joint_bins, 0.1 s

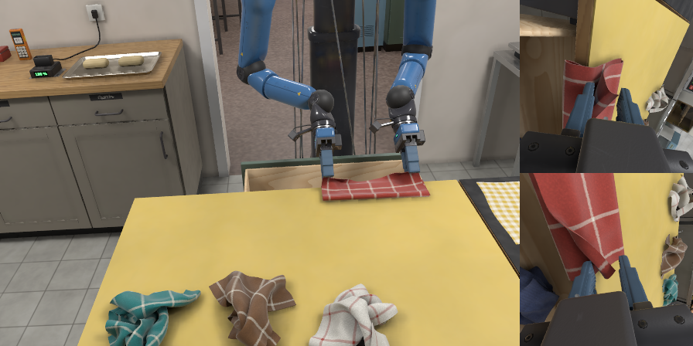R joints -40 -23 116 -39 -55 -37, 415 -81 837, 79 0 -61, 61 0 79, 33. L joints -23 -29 119 -27 -44 124, 418 148 835, 79 1 -62, 62 -1 79, 32. Torso joints 681. Base. Camera 1492 -210 1547, -84 -4 -54, -1 100 -7

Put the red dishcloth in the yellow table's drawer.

121 125 131 121 124 136 99 123 124 131 121 128 136 97 128 128 128 128
